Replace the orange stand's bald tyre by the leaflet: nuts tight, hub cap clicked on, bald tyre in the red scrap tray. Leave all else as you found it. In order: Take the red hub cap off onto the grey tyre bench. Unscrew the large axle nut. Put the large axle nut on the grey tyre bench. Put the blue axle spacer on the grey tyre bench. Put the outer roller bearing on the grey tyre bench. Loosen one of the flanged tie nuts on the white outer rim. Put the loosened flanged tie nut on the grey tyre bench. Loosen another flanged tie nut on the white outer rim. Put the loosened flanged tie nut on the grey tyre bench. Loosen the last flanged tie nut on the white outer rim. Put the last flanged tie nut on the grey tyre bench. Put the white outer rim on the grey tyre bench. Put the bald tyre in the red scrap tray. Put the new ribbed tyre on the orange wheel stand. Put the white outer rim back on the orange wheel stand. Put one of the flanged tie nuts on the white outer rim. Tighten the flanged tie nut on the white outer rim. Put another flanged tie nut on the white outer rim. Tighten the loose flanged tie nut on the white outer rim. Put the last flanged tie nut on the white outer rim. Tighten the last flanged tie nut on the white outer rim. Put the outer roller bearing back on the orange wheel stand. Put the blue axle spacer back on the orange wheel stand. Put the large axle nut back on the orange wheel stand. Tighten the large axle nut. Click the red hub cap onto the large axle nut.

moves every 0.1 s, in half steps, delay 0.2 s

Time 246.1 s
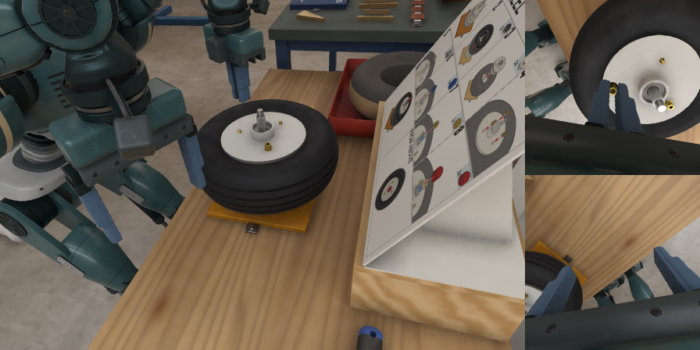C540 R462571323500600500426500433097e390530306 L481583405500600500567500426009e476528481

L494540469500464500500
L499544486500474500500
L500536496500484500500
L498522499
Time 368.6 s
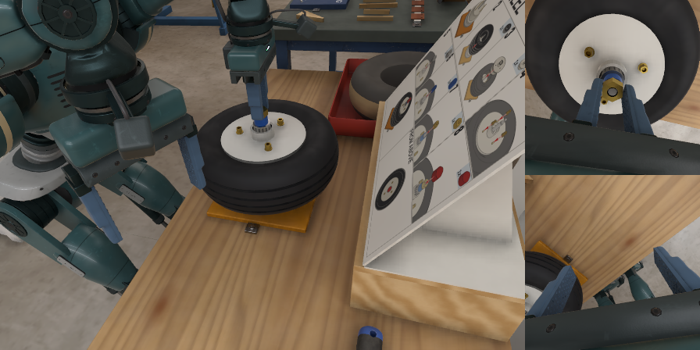C540 R462571323500600500426500433097e390530306 L490584393500600500465500406025e477534466

L500500500500616500500
L500500500500616500500
L500500500500616500500
L500500500500618500500
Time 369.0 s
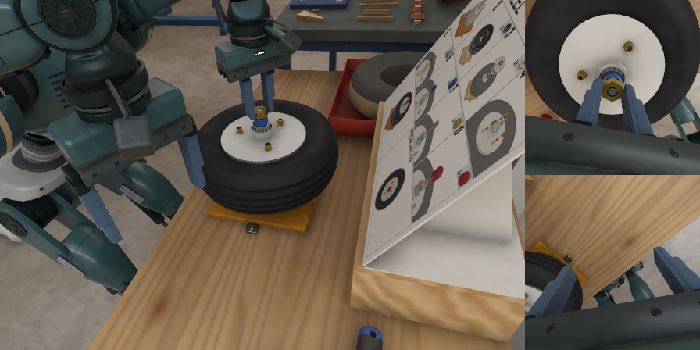C540 R462571323500600500426500433097e390530306 L490584393500600500407500463023e478537466

L500500500498616499500
L500500500498616499500
L500500500500616500500e502506501
L500500500500618500500
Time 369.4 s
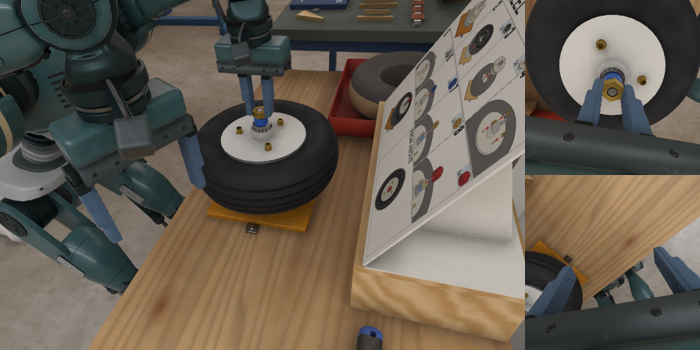C540 R462571323500600500426500433097e390530306 L490584393501600499415501553023e479541466

L500500500500618500500
L500500500500616500500
L500500500500616500500
L500500500500618500500
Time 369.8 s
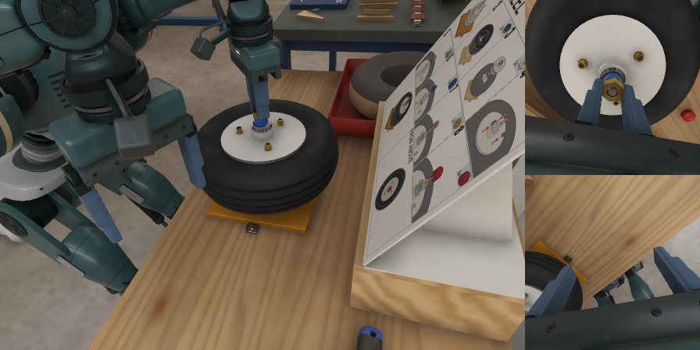C540 R462571323500600500426500433097e390530306 L490584393500600500473500596023e480542466

L500500500500616500500
L500500500500616500500
L500500500500616500500
L500500500498610499500
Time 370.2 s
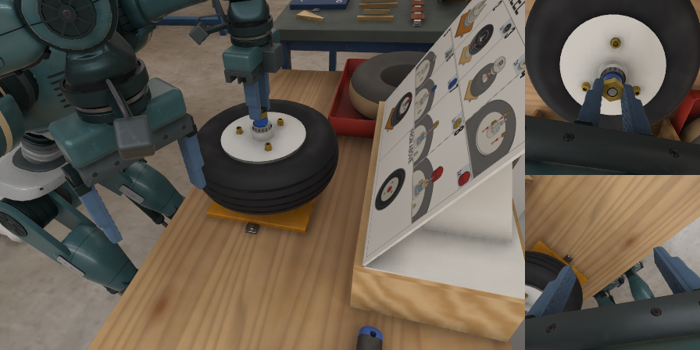C540 R462571323500600500426500433097e390530306 L490584393500600500553500585023e480545465

L500500500498572499500
L500500500500534500500
L500500500
hold
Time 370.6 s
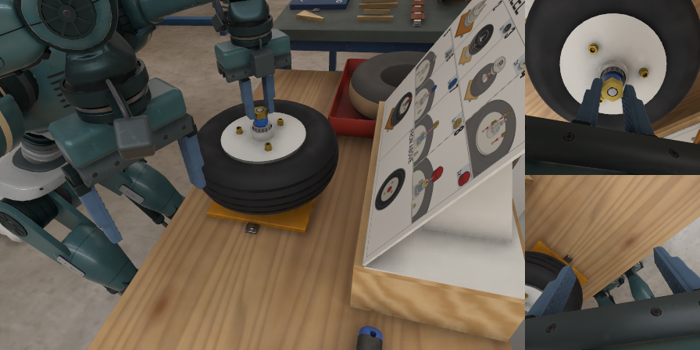C540 R462571323500600500426500433097e390530306 L490584393500600499592500539026e480547465

L500500500500506500500
L500500500500522500500
L500500500500534500500
L500500500500528500500
L500500500500514500500
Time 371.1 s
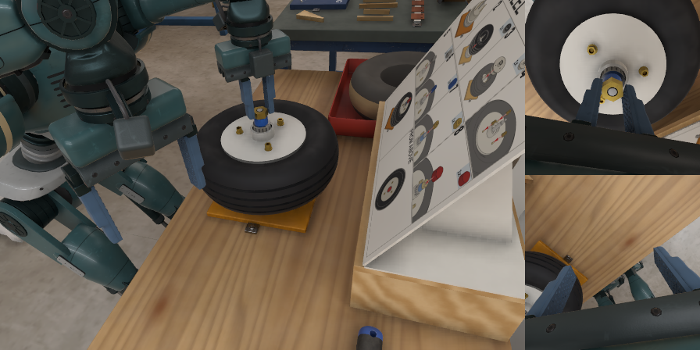C540 R462571323500600500426500433097e390530306 L490584393500600500594500535026e480547465

hold
hold
L499500502500502500510
L499500502500502500509
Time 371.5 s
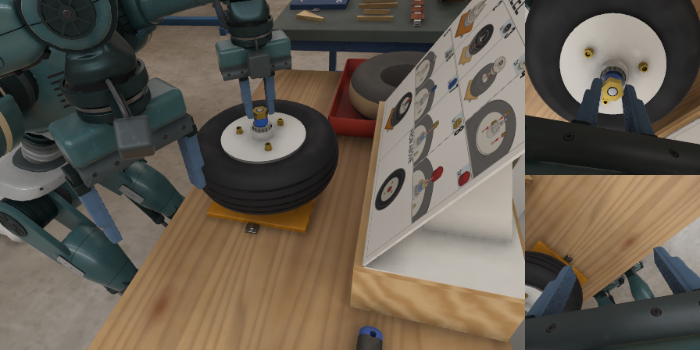C540 R462571323500600500426500433097e390530306 L490584393500600500597500524026e480547465

hold
L500500500500502500500
L500498500500500500500
L500488500500490500500
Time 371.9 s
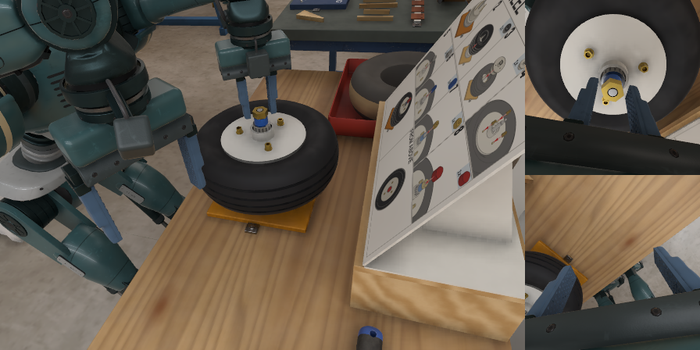C540 R462571323500600500426500433097e390530306 L490584393500600500597500523035e480547465

L500476500500480500500
L500474500500472500500
L500478500500466500500
L500478500500462500500
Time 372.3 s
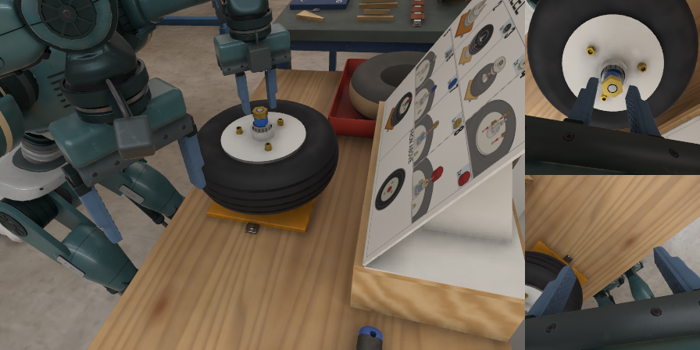C540 R462571323500600500426500433097e390530306 L490581393500600500594500535035e480545465

L500478500500462500500
L502478505500460500500e495476502
L502480510500460500500e494468508
L501484516500460500500e494468520
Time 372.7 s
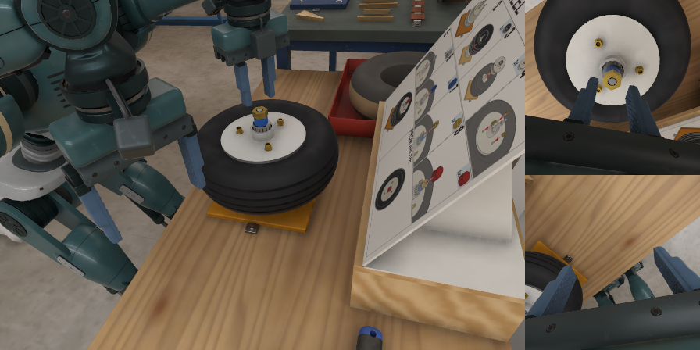C540 R462571323500600500426500433097e390530306 L490576393500600500581500559035e479541465

L501488519500460500500e498478521
L502494522500460500500e501488523
L503500524500460500524
L503504524500460500500
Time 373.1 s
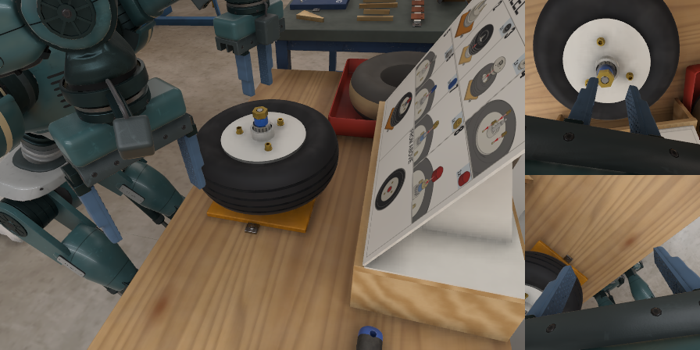C540 R462571323500600500426500433097e390530306 L490574397501600500560500580035e478536469

L501506523499460502500
L502508522499458502500
L502508522500460500500
L502508522502460501500
